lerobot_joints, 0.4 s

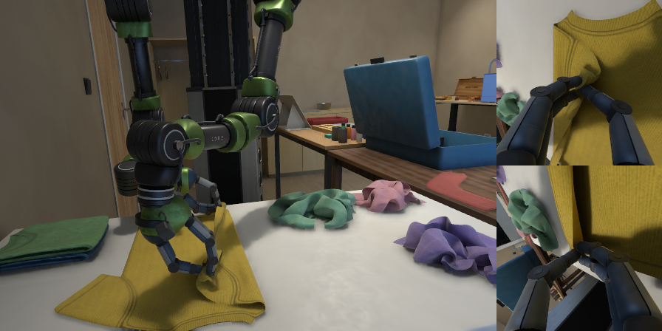R joints -17 -18 95 88 -89 84, 245 51 840, -28 69 -67, 9 -67 -73, 0, tips 0 -6 145, 12 5 146, -12 5 146. L joints -19 19 76 3 -87 129, 552 123 843, -13 53 -84, 34 -77 -54, 0, tips 0 8 145, 12 -4 146, -12 -5 146. Torso joints 678. Base. Camera 1033 303 1149, -95 -19 -24, -18 98 -4
{"right_j1.pos": -16.7, "right_j2.pos": -18.3, "right_j3.pos": 95.0, "right_j4.pos": 88.1, "right_j5.pos": -88.6, "right_j6.pos": 84.2, "right_grip.pos": 0, "right_thumb_x.pos": 0.0, "right_thumb_y.pos": -6.2, "right_thumb_z.pos": 145.0, "right_index_x.pos": 11.5, "right_index_y.pos": 4.8, "right_index_z.pos": 146.2, "right_middle_x.pos": -11.5, "right_middle_y.pos": 5.3, "right_middle_z.pos": 146.5, "left_j1.pos": -18.7, "left_j2.pos": 18.9, "left_j3.pos": 76.2, "left_j4.pos": 2.8, "left_j5.pos": -86.5, "left_j6.pos": 129.4, "left_grip.pos": 0, "left_thumb_x.pos": 0.0, "left_thumb_y.pos": 7.8, "left_thumb_z.pos": 145.0, "left_index_x.pos": 11.5, "left_index_y.pos": -4.1, "left_index_z.pos": 146.1, "left_middle_x.pos": -11.5, "left_middle_y.pos": -5.2, "left_middle_z.pos": 146.5, "t1.pos": 677.9, "forward.pos": 0.0, "left.pos": 0.0, "turn_left.pos": 0.0}

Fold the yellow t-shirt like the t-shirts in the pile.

{"right_j1.pos": -16.7, "right_j2.pos": -18.1, "right_j3.pos": 94.5, "right_j4.pos": 88.1, "right_j5.pos": -88.6, "right_j6.pos": 83.9, "right_grip.pos": 16, "right_thumb_x.pos": 0.0, "right_thumb_y.pos": -22.3, "right_thumb_z.pos": 145.8, "right_index_x.pos": 11.5, "right_index_y.pos": 21.1, "right_index_z.pos": 147.0, "right_middle_x.pos": -11.5, "right_middle_y.pos": 21.5, "right_middle_z.pos": 146.5, "left_j1.pos": -19.1, "left_j2.pos": 19.2, "left_j3.pos": 74.8, "left_j4.pos": 2.7, "left_j5.pos": -85.4, "left_j6.pos": 129.7, "left_grip.pos": 21, "left_thumb_x.pos": 0.0, "left_thumb_y.pos": 26.9, "left_thumb_z.pos": 145.6, "left_index_x.pos": 11.5, "left_index_y.pos": -23.4, "left_index_z.pos": 146.8, "left_middle_x.pos": -11.5, "left_middle_y.pos": -24.6, "left_middle_z.pos": 147.2, "t1.pos": 678.0, "forward.pos": -0.1, "left.pos": 0.1, "turn_left.pos": 0.0}
